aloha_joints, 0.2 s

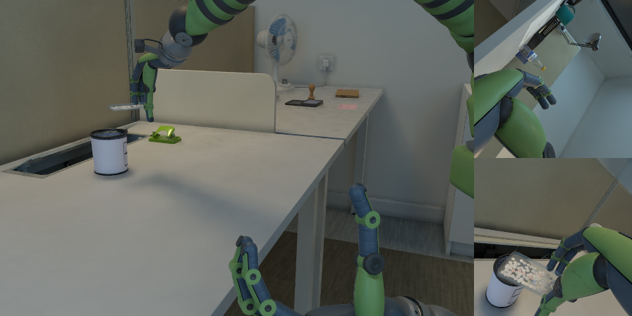R joints -21 63 -82 94 7 11 61, 634 -670 159, 13 -29 -95, 13 -94 30, 61, tips 15 4 146, 24 79 144, 6 79 144. L joints 29 91 34 107 -58 -94 114, 633 28 163, 35 -22 91, -92 12 38, 99, tips 15 16 143, 23 -98 144, 6 -97 144. Torso joints 418. Camera 842 362 340, -37 -88 -28, -92 39 0
[0.499, 1.584, 0.598, 1.870, -1.008, -1.639, 1.995, 0.84, 0.015, 0.016, 0.143, 0.023, -0.098, 0.144, 0.006, -0.097, 0.144, -0.367, 1.101, -1.424, 1.646, 0.114, 0.199, 1.062, 0.51, 0.015, 0.004, 0.146, 0.024, 0.079, 0.144, 0.006, 0.079, 0.144, 0.418]

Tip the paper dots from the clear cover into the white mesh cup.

[0.499, 1.585, 0.598, 1.870, -1.009, -1.639, 1.995, 0.84, 0.015, 0.016, 0.143, 0.023, -0.097, 0.144, 0.006, -0.097, 0.144, -0.360, 1.106, -1.425, 1.639, 0.116, 0.199, 1.065, 0.38, 0.016, 0.017, 0.148, 0.023, 0.067, 0.142, 0.006, 0.073, 0.143, 0.418]
